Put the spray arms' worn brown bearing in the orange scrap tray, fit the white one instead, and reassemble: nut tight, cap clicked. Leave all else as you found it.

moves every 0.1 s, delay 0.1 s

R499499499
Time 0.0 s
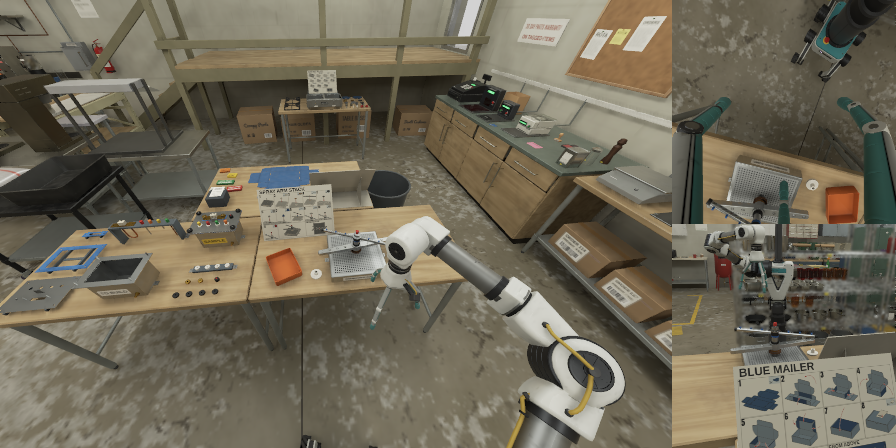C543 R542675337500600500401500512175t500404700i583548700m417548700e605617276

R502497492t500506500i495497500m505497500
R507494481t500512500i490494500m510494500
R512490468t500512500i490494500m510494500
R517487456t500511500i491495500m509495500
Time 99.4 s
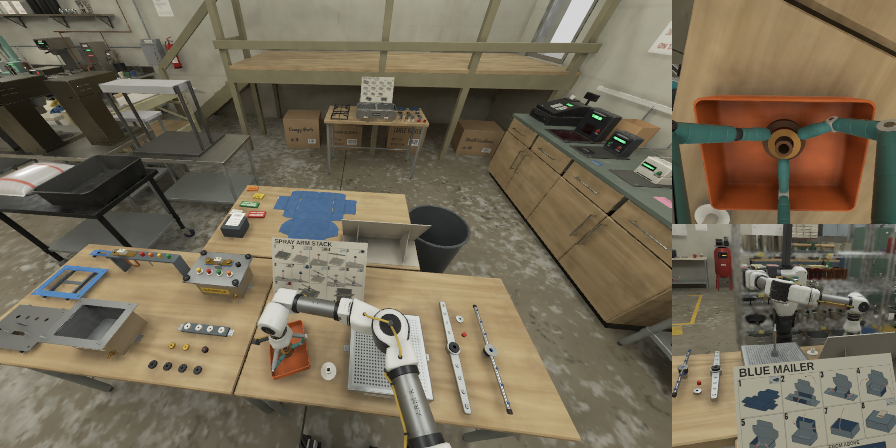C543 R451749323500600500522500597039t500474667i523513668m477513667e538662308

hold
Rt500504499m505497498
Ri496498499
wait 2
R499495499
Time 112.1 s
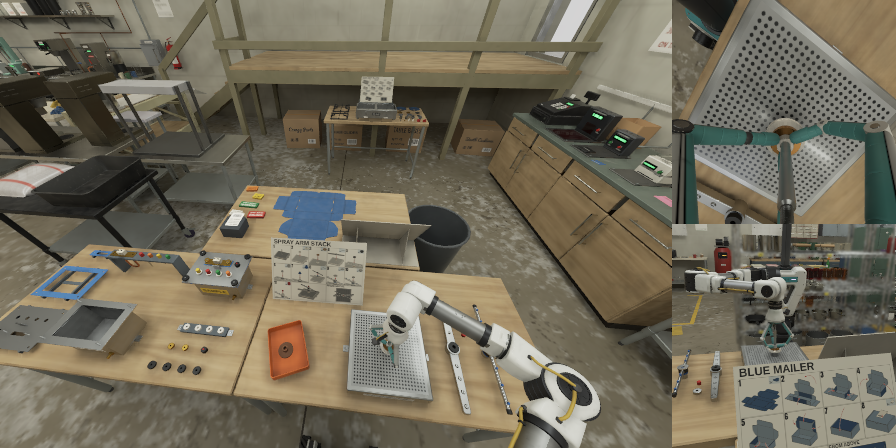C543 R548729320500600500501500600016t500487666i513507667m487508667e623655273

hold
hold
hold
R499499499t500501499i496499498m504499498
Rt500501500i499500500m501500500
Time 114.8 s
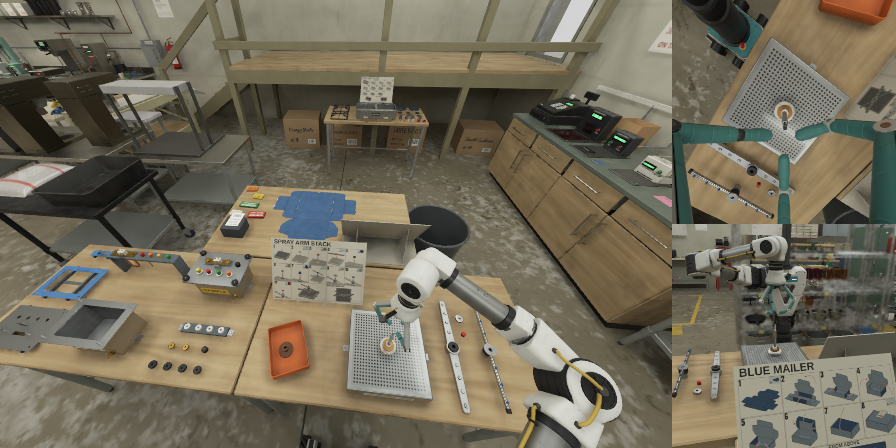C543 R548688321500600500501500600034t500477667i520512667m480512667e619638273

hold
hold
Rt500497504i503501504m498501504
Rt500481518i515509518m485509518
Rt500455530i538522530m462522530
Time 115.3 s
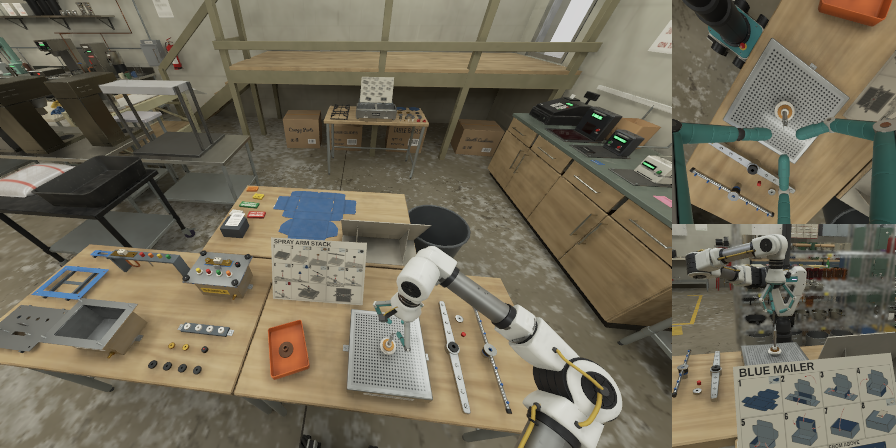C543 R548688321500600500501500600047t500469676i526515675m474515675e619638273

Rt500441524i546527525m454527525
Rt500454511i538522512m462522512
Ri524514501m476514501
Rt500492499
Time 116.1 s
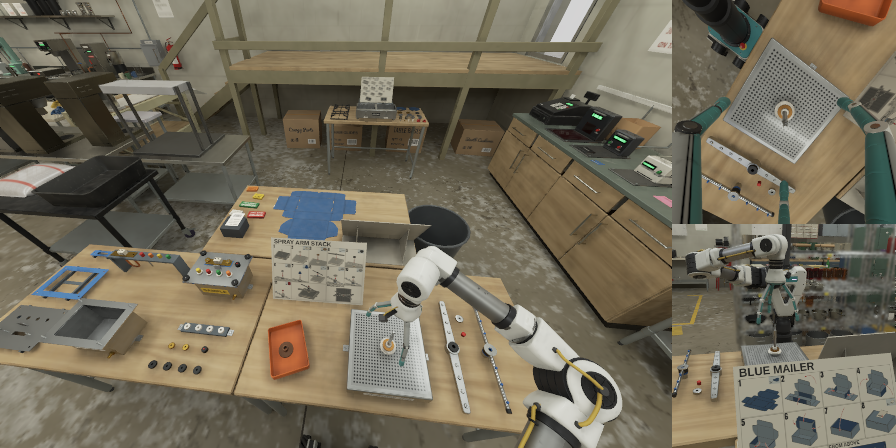C543 R549688321500600500502500600175t500406699i581547699m419547699e620638273

R539499501500507500500t500513500i489494500m511494500
R554498502500509500500t500512500i490494500m510494500e527508467
R563498502500511500500t500513500i490494500m510494500e528509463
R567498503500512500500t500512500i490494500m510494500e526509462
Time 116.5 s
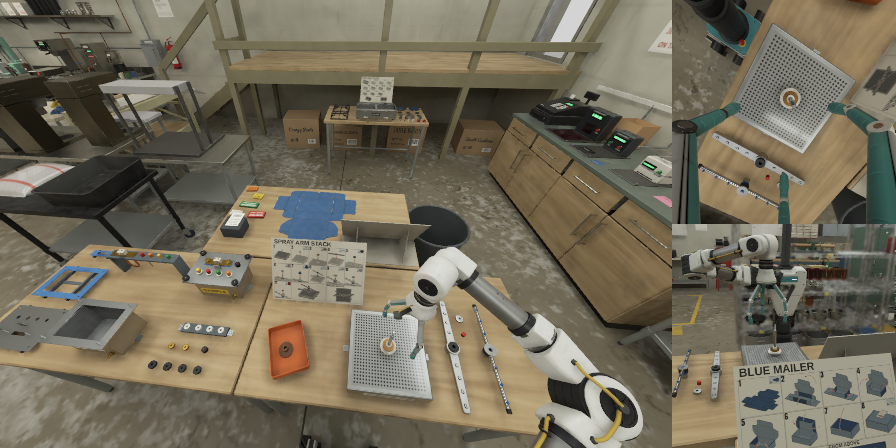C543 R564688322500600500511500599140t500424699i566538699m434538699e627640264

R569499503500513499500t500512500i490494500m510494500
R569500502500513499500t500513500i489494500m510494500
R569505502500515499500t500513500i489494500m511494500
R567512502500517499500t500512500i489494500m511494500
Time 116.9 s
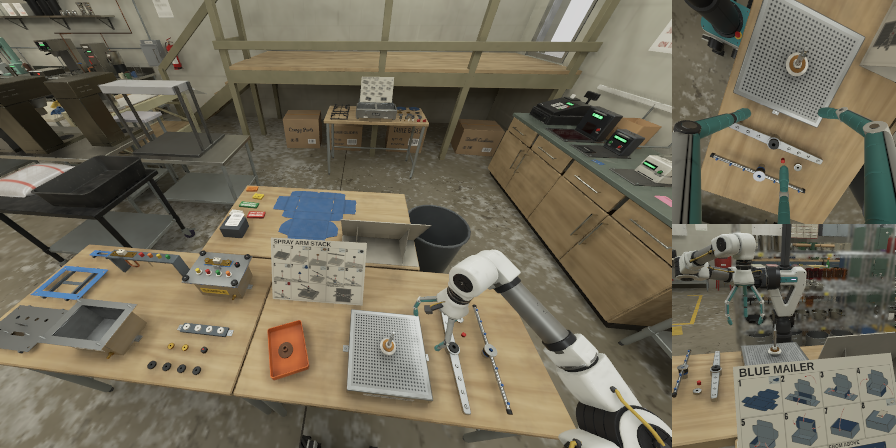C543 R586688323499600500525500597107t500442699i552530699m447531699e633643253

R563523502500518499500t500512500i490494500m511494500
R556535502500517499500t500510500i490494500m510494500
R546546501500515499500t500505500i496497500m504497500e512519475
R534556500501514499500t500503500i496497500m504498500e510519478
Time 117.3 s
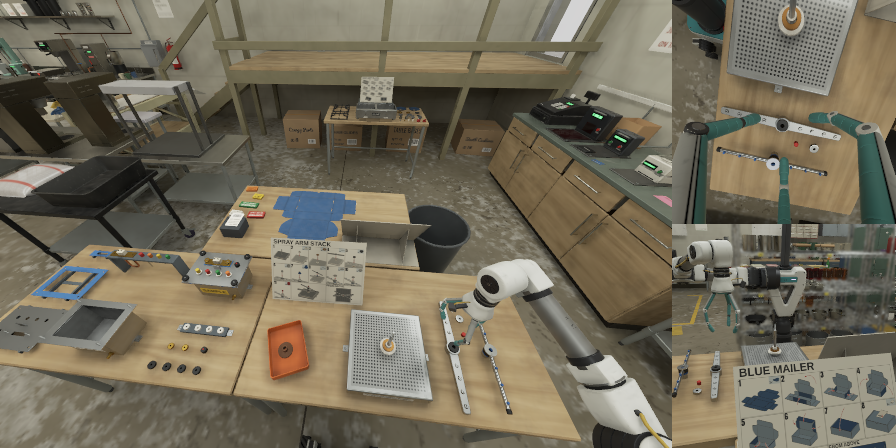C543 R606700324500600499545501589080t500454699i541523699m459524699e637649245

R522562500501513499500t500505500i495497500m505497500e508519482
R512566499501512499500t500501500i498499500m502499500e506520487
R505562499500510500500e504518492
R502552499500509500500
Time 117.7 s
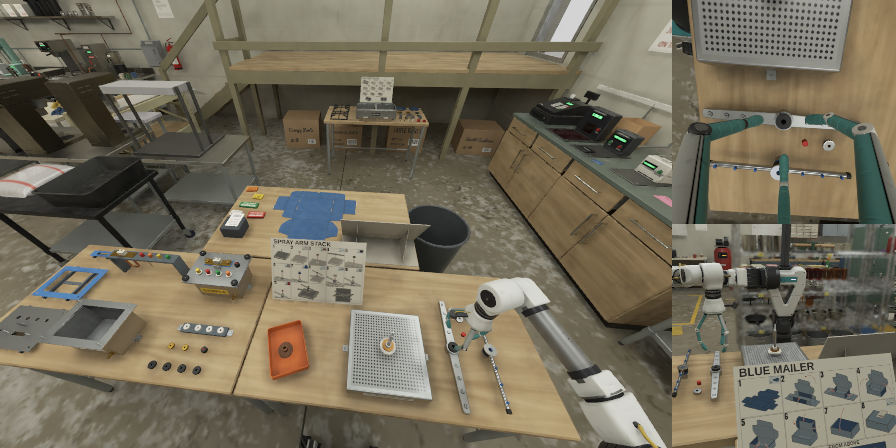C543 R611719324500600500555500584075t500456699i538522699m462522699e639654241

R500536499
R499520499501504500500
hold
hold
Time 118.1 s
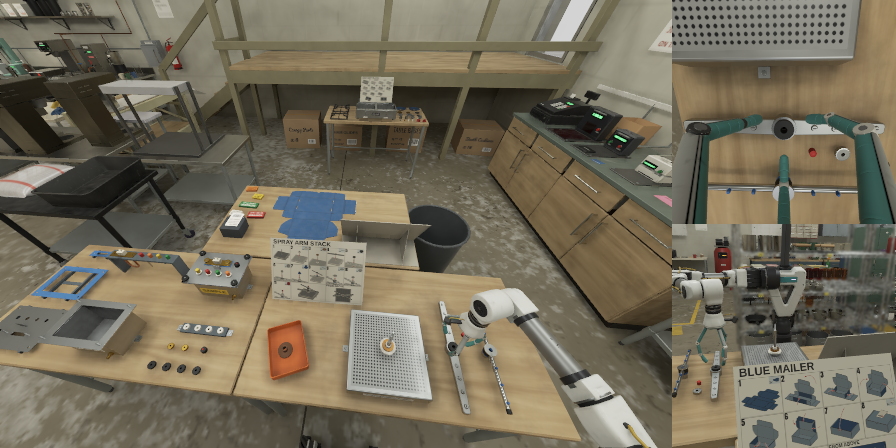C543 R611728324500600500560500580076t500456699i538522699m462522699e640657240

hold
hold
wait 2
R499510499
R499521499500501500500
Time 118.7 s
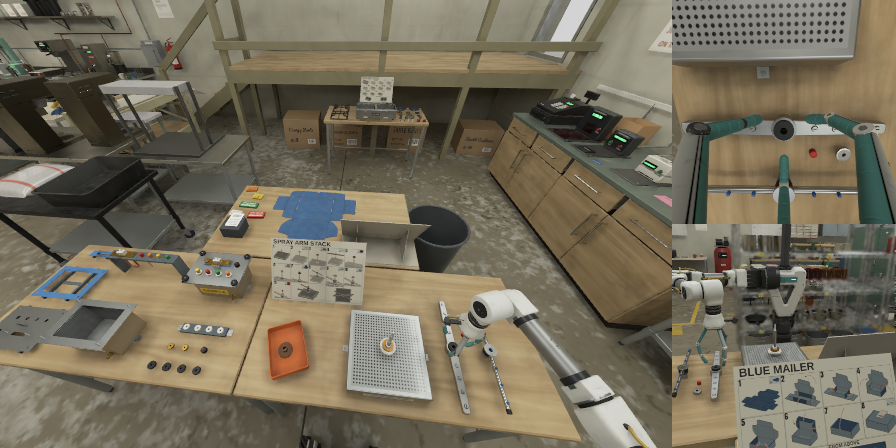C543 R611729324500600500560500580076t500456699i538522699m462522699e640657240

R499530499
R499530499
R499526499500501500500
R499520499
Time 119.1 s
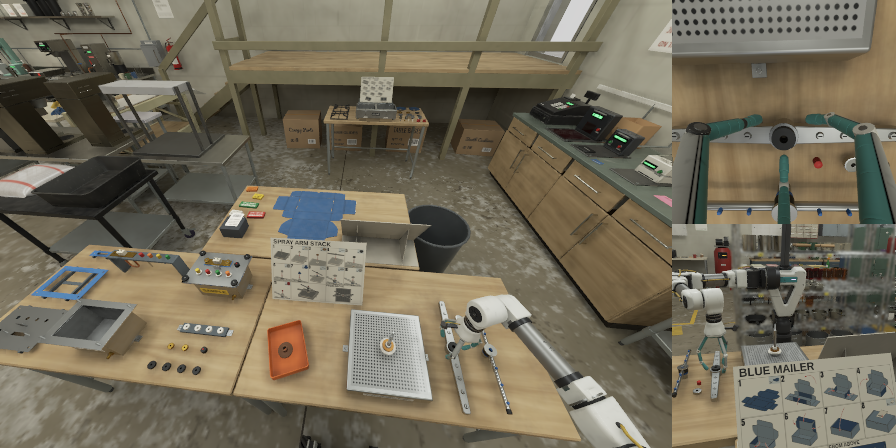C543 R611739324500600500561501580076t500456699i538522699m462522699e640660240

R499512499
R499506499
hold
hold
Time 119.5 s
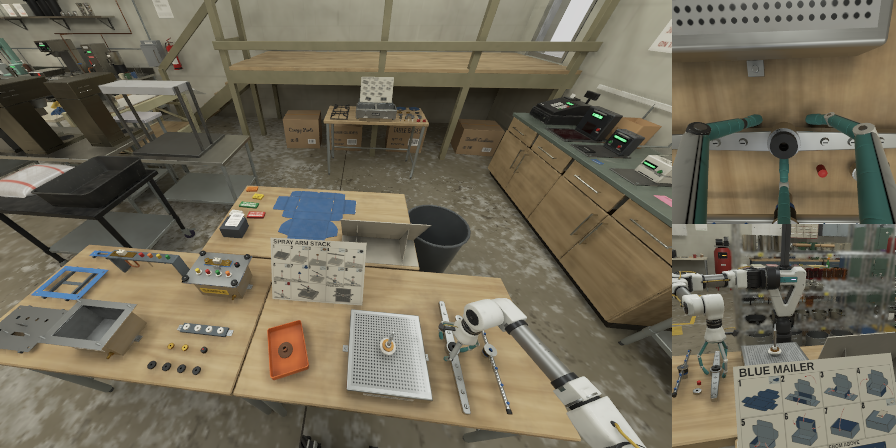C543 R611742324500600500561501579076t500456699i538522699m462522699e640661240

hold
Rt500503500i498499500m502499500
Rt500505500i496498500m504497500
Rt500505500i496498500
Rt500505500i496498500m504498500
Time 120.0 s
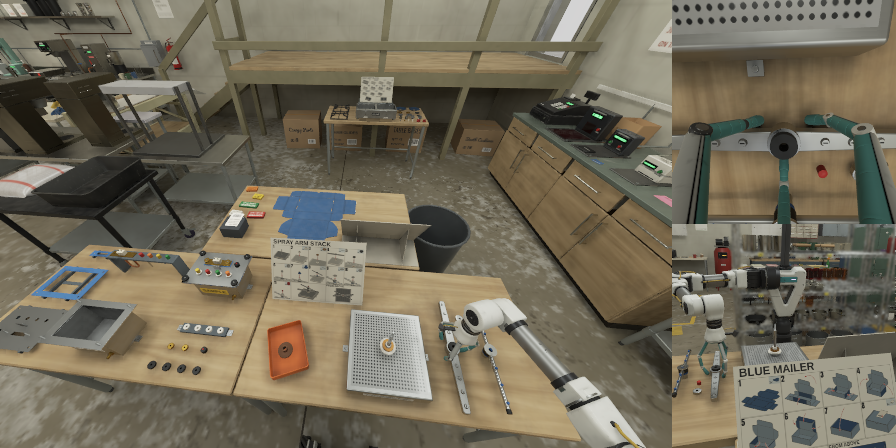C543 R611742324500600500561500579068t500460699i535520699m465520699e640661240

Rt500505500i496498500m504498500
Rt500505500i496498500m504498500
Rt500505500i496497500m501500500
Rt500505500i496497500m499500500
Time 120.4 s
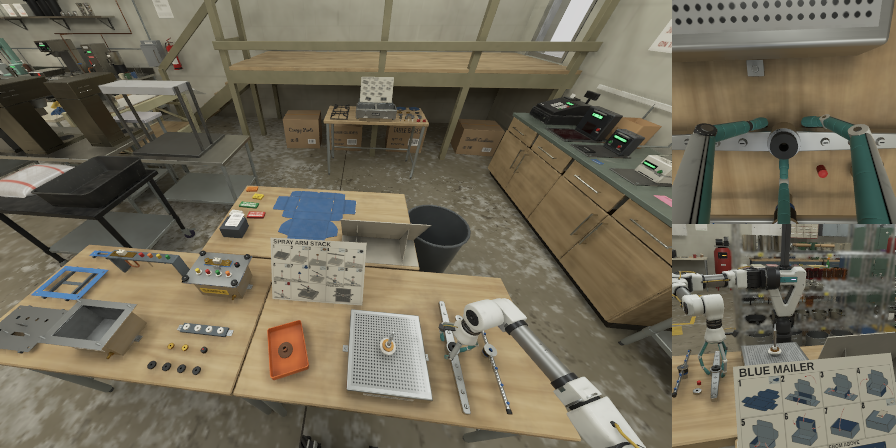C543 R611742324500600500561500579058t500467699i531518699m467519700e640661240

Rt500505500i496497500
Rt500505500i495498500
Rt500505500i495498500
Rt500505500i495498500
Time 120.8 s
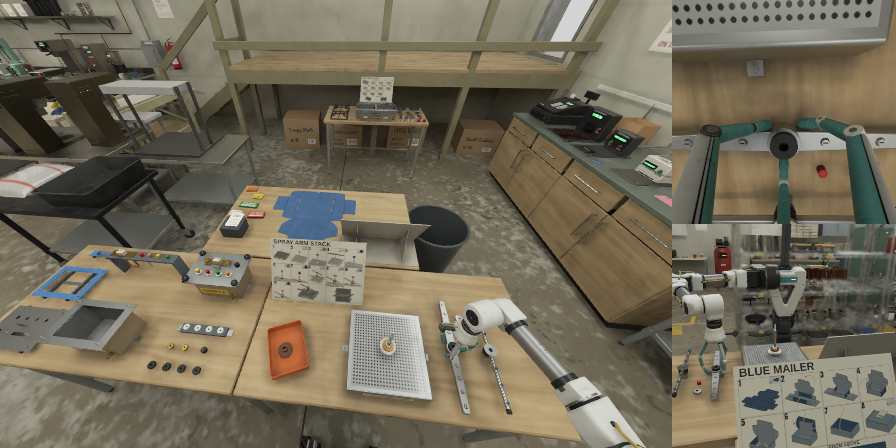C543 R611742324500600500561500579050t500473699i525515699m466519700e640661240

Rt500505500i496497500
Rt500499500i496497500
Ri495497500
Rt500503499i497499499m503499499
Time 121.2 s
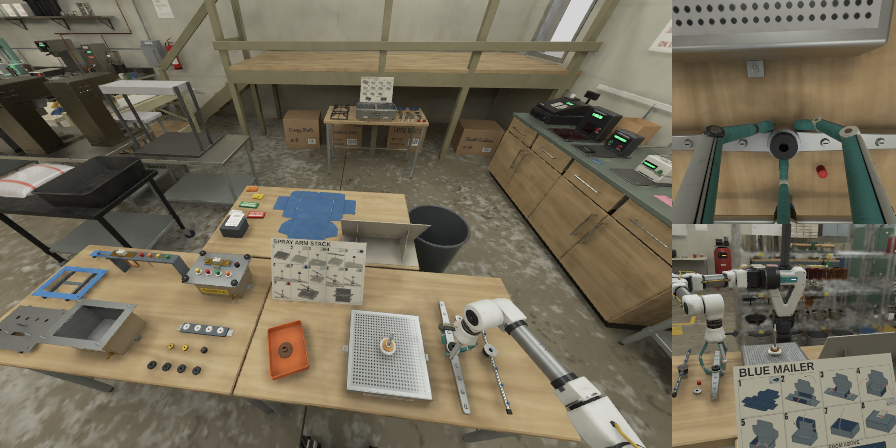C543 R611742324500600500561500579047t500474700i521511700m466519700e640661240

Rt500510498i491496497m510495498
Rt500515496i485492494m517491496
Rt500514496i483492494m519489496
Rm520488495
Rt500511497i485494495
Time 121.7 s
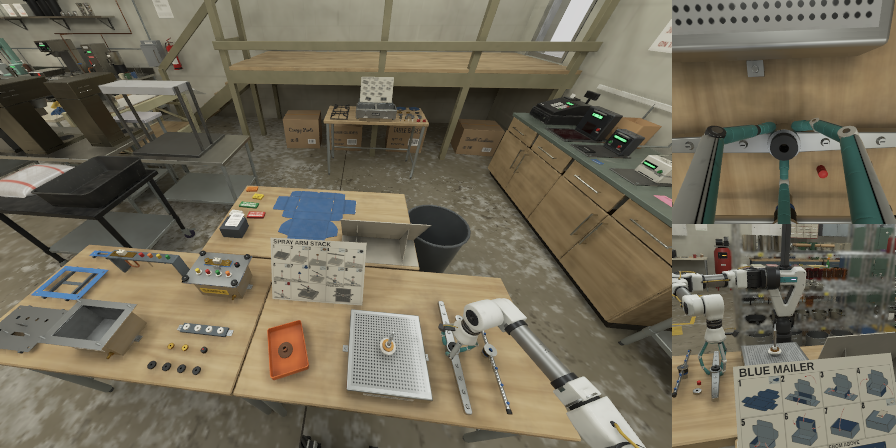C543 R611742324500600500561500579040t500480698i518509699m467519699e640661240

Ri484495496
Rm519489496
hold
hold
Ri484496495
hold
R499497500
Ri483497495
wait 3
R499484499
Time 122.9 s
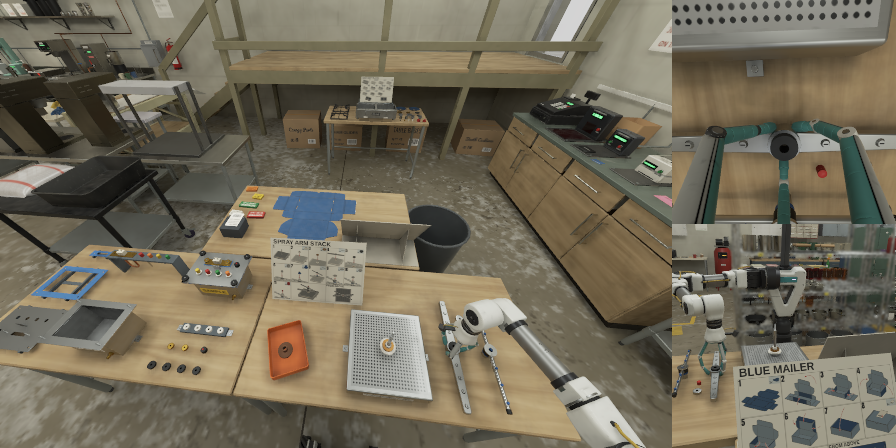C543 R611742324500600500561500579040t500480698i518510699m466519699e640661240

R499470499
R499456499
R498448499t500509497i484496495m520490495e500485498
R498445499500503499500
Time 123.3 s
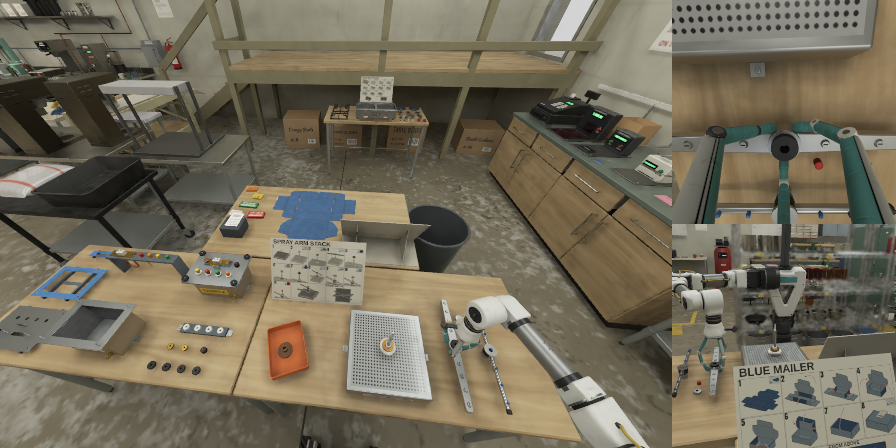C543 R611732324500600500561500579040t500481698i517511699m466519700e640658239

R498442499500506499500
R498437499500513499500
R496430499500519500500
R489426499500524500500
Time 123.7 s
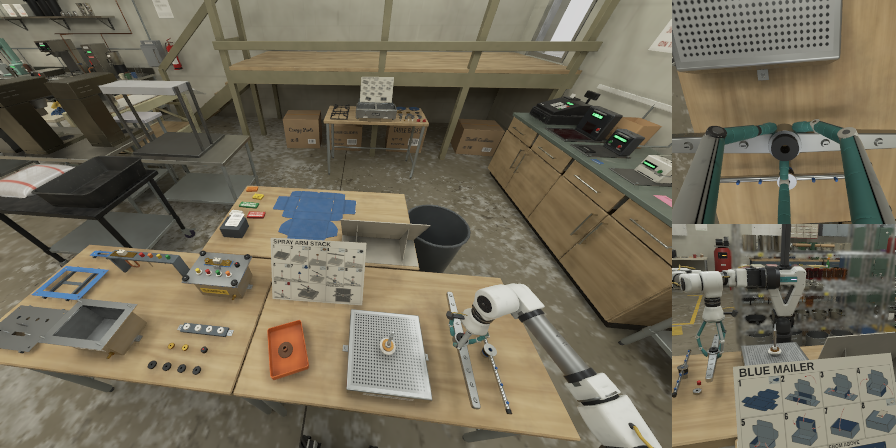C543 R611716325500600500568500574040t500481698i517511699m466520699e639653241

R480426499500527500500
R467432499499531499500e490476521
R454440498499534499500t500508498i483497495m521490495e486475525
R442453498499538499500e486478526
